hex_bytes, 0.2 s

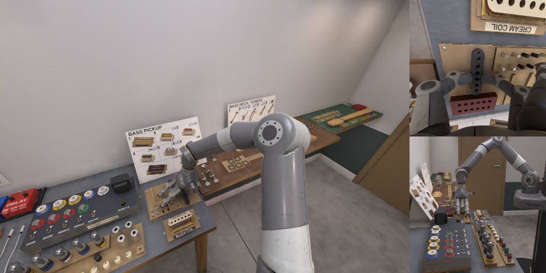R -106 734 501, -17 98 -7, -89 -18 -42, 17, tips 0 -23 157, 30 121 159, 0 18 160, -30 120 161. Base. Camera 745, 0 58 81, 100 0 0

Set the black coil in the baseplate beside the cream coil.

8018097B9800800800FC280080E7FF8007C982B8007EF7FE8007C7829800800800
